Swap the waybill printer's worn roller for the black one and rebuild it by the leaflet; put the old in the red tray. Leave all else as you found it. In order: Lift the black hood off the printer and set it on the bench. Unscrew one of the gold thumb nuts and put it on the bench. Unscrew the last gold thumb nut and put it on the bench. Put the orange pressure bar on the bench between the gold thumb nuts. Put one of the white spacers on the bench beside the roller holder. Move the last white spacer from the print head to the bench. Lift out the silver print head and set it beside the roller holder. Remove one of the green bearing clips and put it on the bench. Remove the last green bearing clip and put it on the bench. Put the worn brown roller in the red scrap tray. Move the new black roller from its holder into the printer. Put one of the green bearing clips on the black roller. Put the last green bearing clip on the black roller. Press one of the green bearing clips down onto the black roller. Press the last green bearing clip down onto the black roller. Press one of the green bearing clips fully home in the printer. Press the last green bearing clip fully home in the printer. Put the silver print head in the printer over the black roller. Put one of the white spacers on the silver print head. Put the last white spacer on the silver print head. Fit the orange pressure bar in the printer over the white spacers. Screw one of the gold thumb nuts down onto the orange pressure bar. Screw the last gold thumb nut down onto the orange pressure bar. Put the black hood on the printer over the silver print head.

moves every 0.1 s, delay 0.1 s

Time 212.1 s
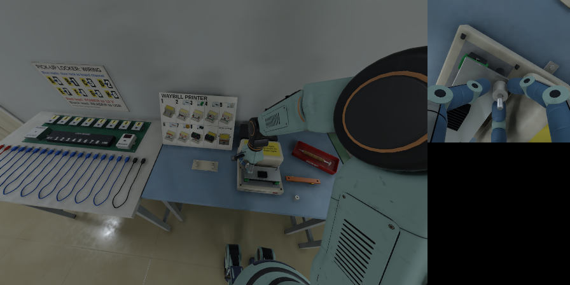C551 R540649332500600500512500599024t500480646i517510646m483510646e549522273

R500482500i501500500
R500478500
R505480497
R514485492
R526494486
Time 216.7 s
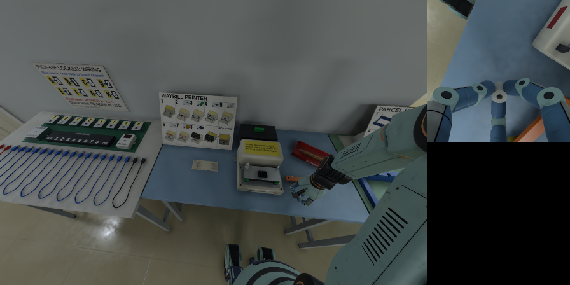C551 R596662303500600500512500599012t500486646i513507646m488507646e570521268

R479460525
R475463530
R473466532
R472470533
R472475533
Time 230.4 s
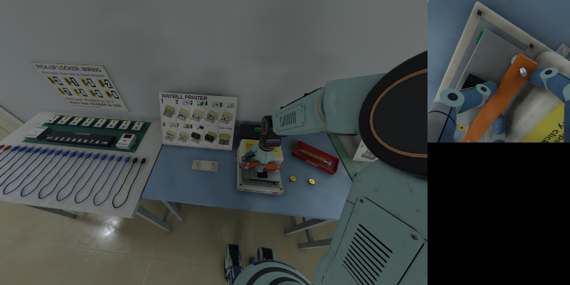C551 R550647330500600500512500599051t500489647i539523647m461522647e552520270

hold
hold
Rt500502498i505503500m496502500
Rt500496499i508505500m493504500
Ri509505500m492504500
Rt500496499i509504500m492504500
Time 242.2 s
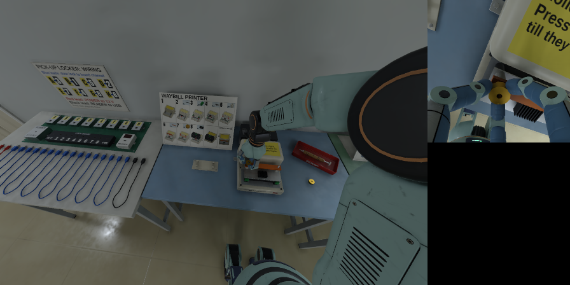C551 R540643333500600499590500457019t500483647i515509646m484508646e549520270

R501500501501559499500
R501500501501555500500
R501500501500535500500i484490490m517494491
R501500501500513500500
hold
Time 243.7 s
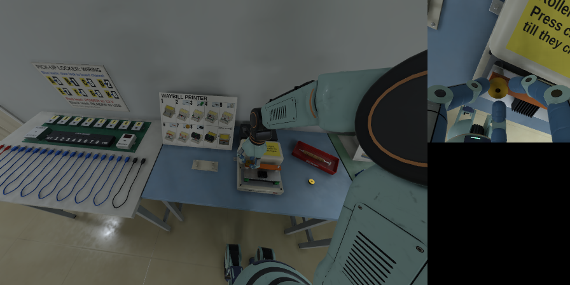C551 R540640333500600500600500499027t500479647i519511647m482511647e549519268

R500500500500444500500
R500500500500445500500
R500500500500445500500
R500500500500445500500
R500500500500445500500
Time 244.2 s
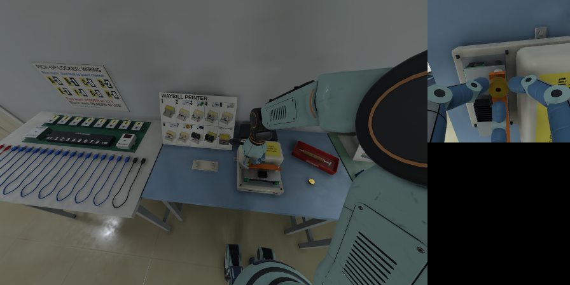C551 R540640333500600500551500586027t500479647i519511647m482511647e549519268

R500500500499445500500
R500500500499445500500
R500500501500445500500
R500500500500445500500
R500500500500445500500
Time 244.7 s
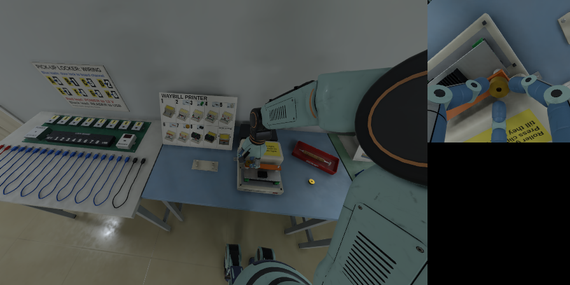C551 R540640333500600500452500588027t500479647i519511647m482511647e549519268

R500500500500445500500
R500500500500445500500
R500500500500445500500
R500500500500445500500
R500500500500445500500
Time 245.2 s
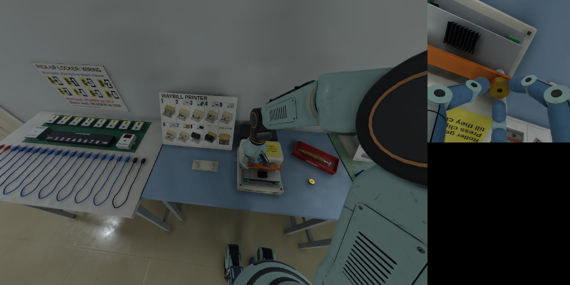C551 R540640333500600500400500503027t500479647i519511647m482511647e549519268

R500500500500445500500
R500501500500445500500
R500503500500444500500
R500505500500444500500
R500506500500446500500
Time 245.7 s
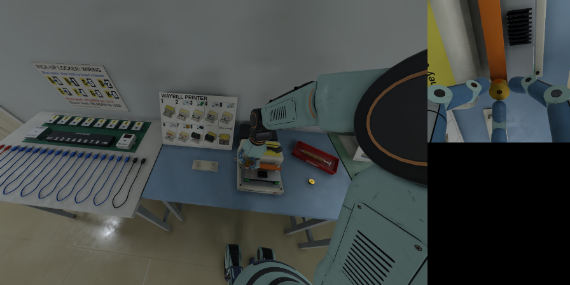C551 R540642333500600500447500415027t500479647i519511647m482511647e549520269

R500506500500449500500
R500504500500468500500
hold
Rt500499500
R500500500500500500500
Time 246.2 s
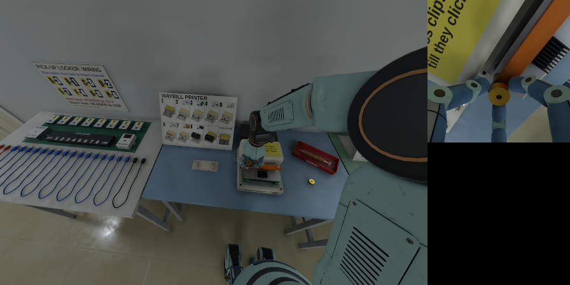C551 R540643333500600500493500400028t500478647i519511647m481511647e549520270

hold
Rt500505500i495498500m505497500
R500500500500502500500
R500500500500507500500t500506500i495497500m502498500
R500500500500525500500t500501499i498499499m503498498
R500500500500544499500t500506497i492495496m509494495
R500500500500554499500t500511494i485492492m516489491
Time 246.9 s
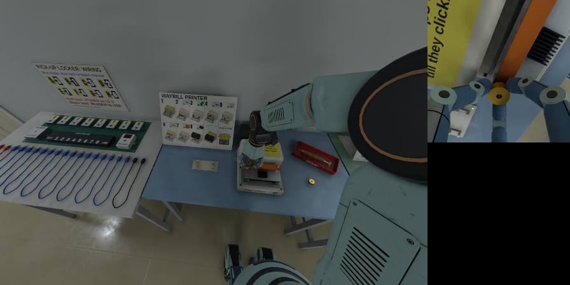C551 R540643333500600500459500409022t500482647i516509647m484511647e549520270

R500500500500556500500t500515493i481490489m519487489
R500499500500556500500
R501499500500555500500
R500499501500555500500
R500499501500555500500
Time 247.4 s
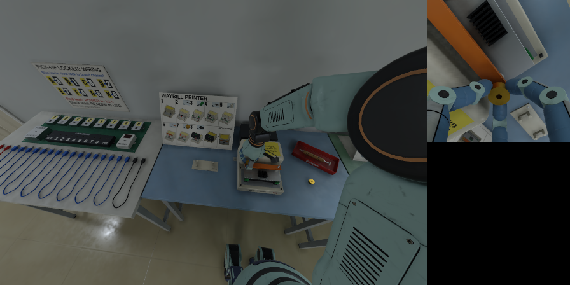C551 R540643333500600500400500490019t500483646i515509646m485510647e549520270

R500499500500555500500
R501499500500555500500
R501499501500555499500
R500499501500556499500i482491490m516486490
R500499500500556500500
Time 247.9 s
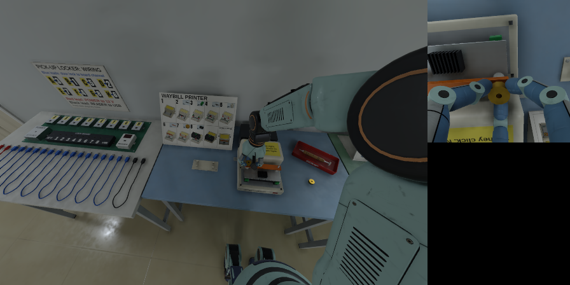C551 R540643333501600500441501581019t500483647i516508646m486510647e549520270

R501499500501555500500
R501499500500555500500
R500499500500555500500
R501499500500556500500
R501499500500555500500
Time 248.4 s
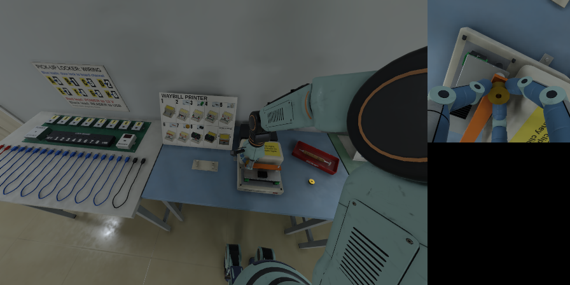C551 R540643332500600500539500592019t500483647i516508646m485510647e549520270

R500499500500555500500i481492490m515486490
R500499500501556500500
R501499500501555500500
R501499500500555500500
R500499500500556500500
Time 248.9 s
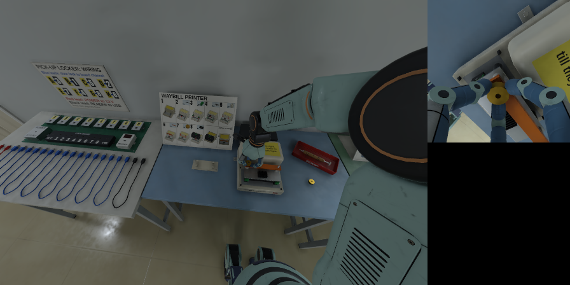C551 R540643333500600500599500513019t500482647i514509646m484509647e549520270

R500499500500556500500
R500499500500555500500i484491490m517488489
R500499500500555500500
R500499500500554499500
R500499500500551499500i485490490
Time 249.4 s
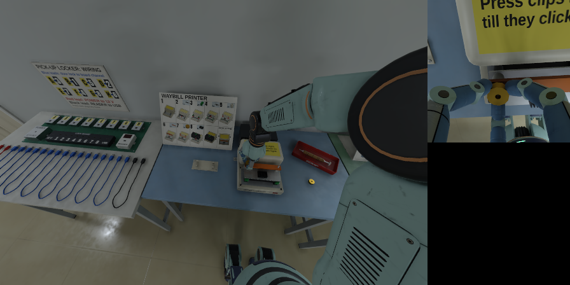C551 R540643333500600500561500421019t500483647i514509646m484509647e549520270

R500499500500533500500
hold
Rt500513494i488491493m515490492
Rt500511495i490493494m513491493
Rt500508496i493494496m510493495
R500498500500499500500t500503499i497498499m503498499
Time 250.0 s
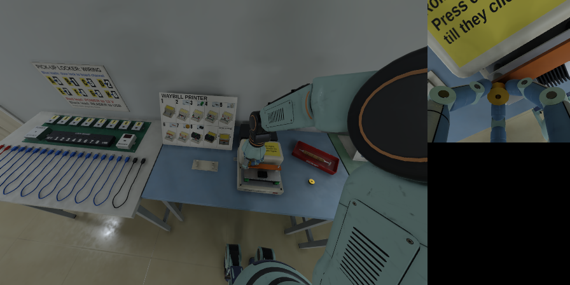C551 R540643333500600500536500407020t500482647i514509646m483509647e549520270

R500497500500493500500t500499500i501500500m499500500
R500495500500473500500t500497500i502501500m498501500
R500494500500452500500t500497499i503501499m498501499
R500494500500443500500
R500495500500440500500t500499500
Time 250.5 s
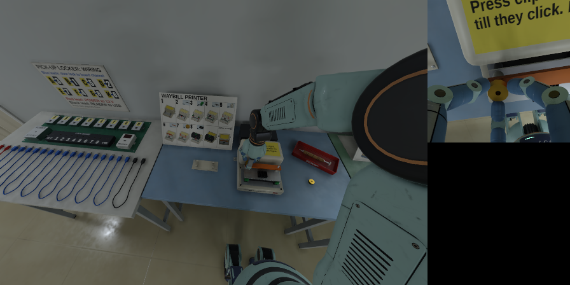C551 R540641333500600500583500444026t500479646i517511646m481510647e549519269

R500497500500440500500
R500500500500441500500m500501500
R500500500500441500500i501500501
R500500500500440500500
R500500500499441500500
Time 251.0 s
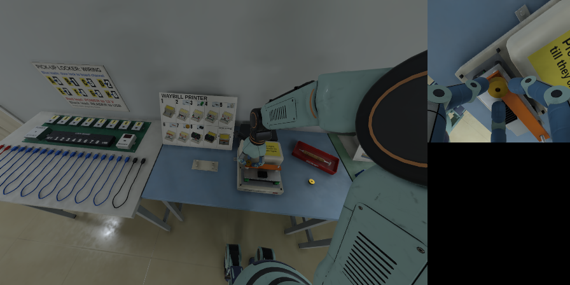C551 R540640333500600500586500551028t500478647i519511647m481511647e549519268

R500500500499441500500
R500500500500440500500
R500500500500440500500
R500500500500440500500
R500500500500441500500
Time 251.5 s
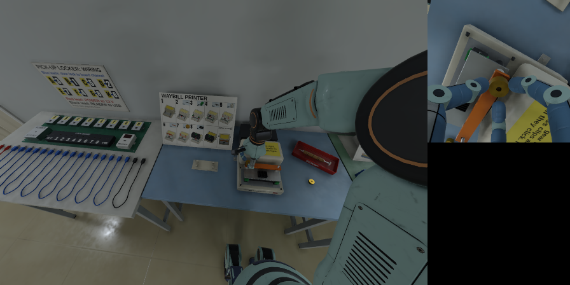C551 R540640333500600500493500600028t500478647i519511647m481511647e549519268

R500500500500441500500
R500500500499441500500
R500500500499441500500
R500500500500441500500
R500500500500441500500
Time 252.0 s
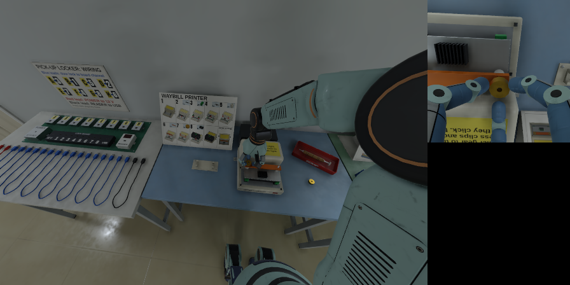C551 R540640333500600500407500537028t500478647i519511647m481511647e549519268

R500500500500441500500
R500500500500441500500
R500500500500440500500
R500503500500441500500
R500505500500441500500
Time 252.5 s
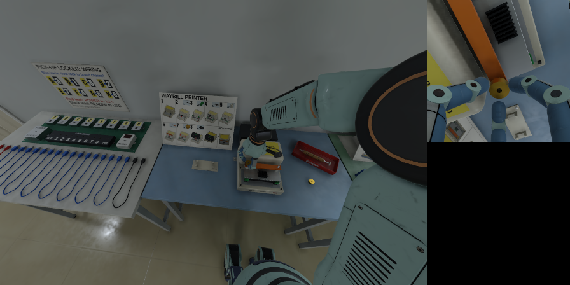C551 R540641333500600500426500433028t500478647i519511647m481511647e549519269

R500506500500440500500
R500506500500445500500
R500504500500466500500
R500501500500488500500
R500500500
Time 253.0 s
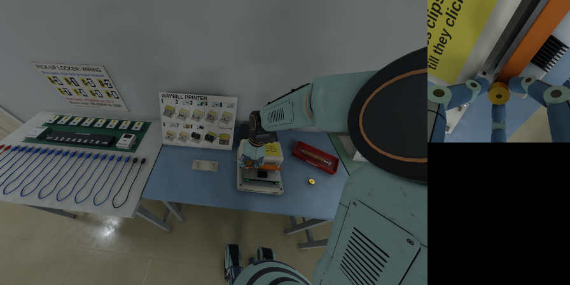C551 R540643333500600500493500400028t500478647i519511647m481511647e549520270

hold
Rt500505500i495497500m505497500
R500500500500502500500
R500500500500507500500t500505500i495497500
R500500500500527500500t500501499i498499499m502499499
R500500500500548500500t500506497i491495496m509495496
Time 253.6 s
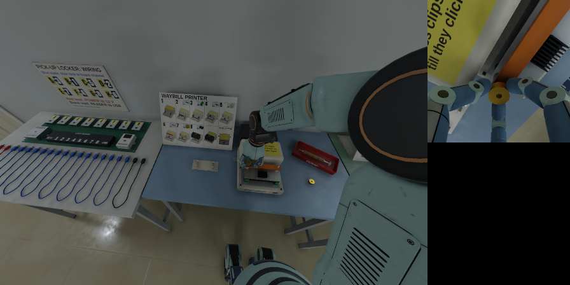C551 R540643333500600500483500401022t500482647i516509648m483510648e549520270

R500500500500558500500t500511494i484492491m515490491
R500500500500559500500t500515493i480491489m518487489
R500500500500559500500
R500500501500559500500t500513494
R500499501500559500500
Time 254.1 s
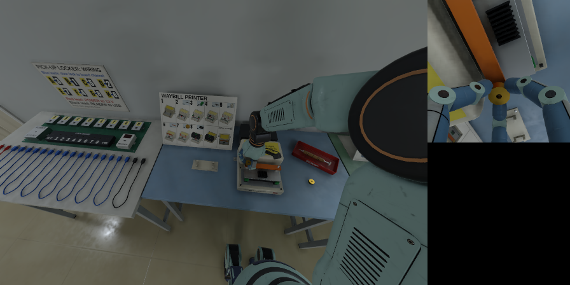C551 R540643332500600500405500468019t500484646i516507647m485510647e549520270

R500499501500560499500i480493489
R500500501500560499500m517487489
R500499501500559500500
R500499501501559500500
R501499502501560500500
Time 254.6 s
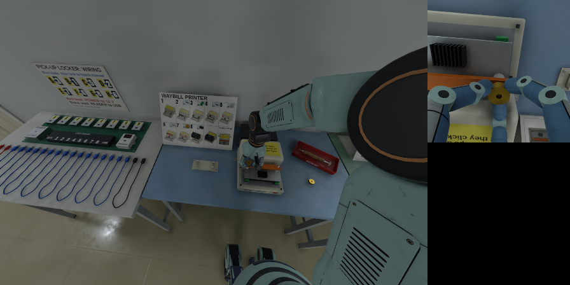C551 R540643332500600500430500571019t500483646i516507647m485510646e549520270

R501499501500560500500
R501499501500559500500i479494489m516487490
R501499501500559500500
R501499501501559500500
R502499501501559500500
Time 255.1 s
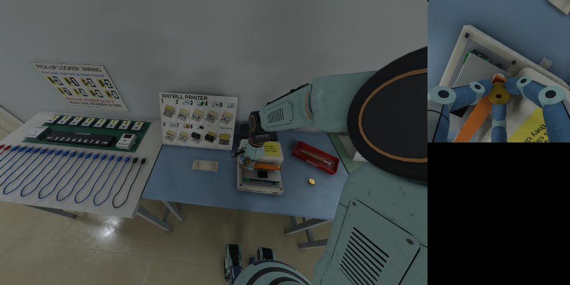C551 R540643332500600500533500594019t500483646i515507647m485509646e549520270

R502499500500560500500
R502499500500560500500i480495489
R501499500500559500500
R501499500500559500500
R501499499500559500500
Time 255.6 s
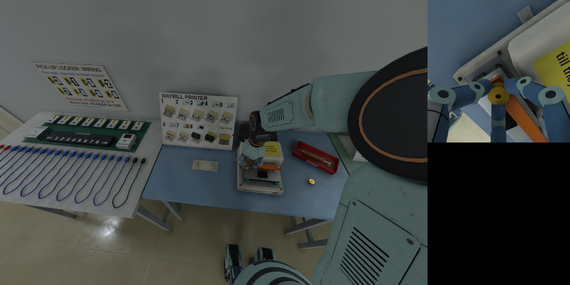C551 R540643333500600500599500511019t500483646i514508646m484509647e549520270

R501499499500559499500
R501499499500559499500
R500499499500560500500
R500499499500556500500
R500499499500534500500
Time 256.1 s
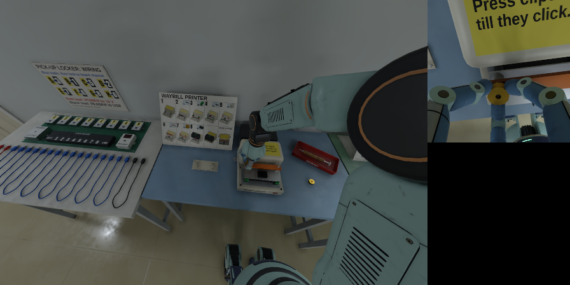C551 R540643333500600500554500416019t500483646i514508646m483509647e549520270

R500499500500512500500
hold
hold
hold
hold
R499498499
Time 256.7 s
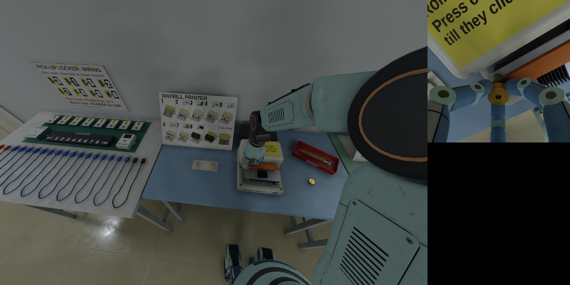C551 R540643333500600500536500407019t500483646i514509646m483509647e549520270

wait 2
R499497499500498500500t500510495i486495493m514491492
R499496499500493500500t500503499i495498498m505497498
R499494499500473500500t500499500i501500500m499501500
R499492499500452500500t500497500i503501500m497502500
R500492499500442500500t500497499i502501499
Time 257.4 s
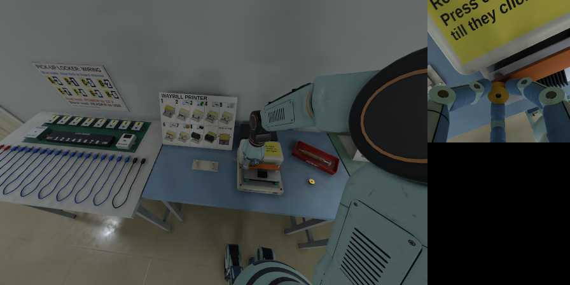C551 R540642333500600500561500420022t500481647i516510647m482509647e549520269

R500495500500441500500
R500498501500441500500t500499500i502501500
R500500500500441500500m500501500
R500500500500441500500
R500500500500441500500t500499500
